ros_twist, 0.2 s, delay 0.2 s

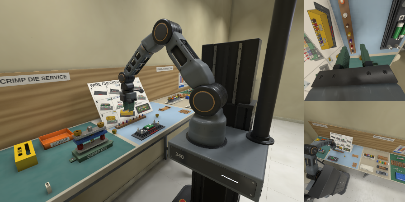R 81 -465 108, 0 0 -100, -6 100 0, 32. Base. Camera 580 182 366, -71 -65 -26, -67 74 -3

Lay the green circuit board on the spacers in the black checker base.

twist: {linear: {x: 0.000, y: 0.000, z: 0.000}, angular: {x: 0.00, y: 0.00, z: 0.00}}
gripper: {position: 0.032}
cmd_vel: {linear: {x: -0.127, y: 0.002}, angular: {z: -0.14}}
